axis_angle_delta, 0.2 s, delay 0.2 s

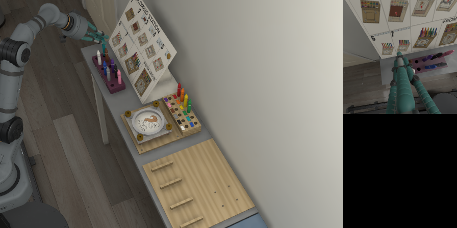R 626 447 987, 69 4 -72, 41 -84 34, 17. Base. Camera 299 -895 2295, 27 53 -81, 91 -41 4

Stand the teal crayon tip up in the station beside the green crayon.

position: 4.5 -5.3 4.4; gripper: 1.1
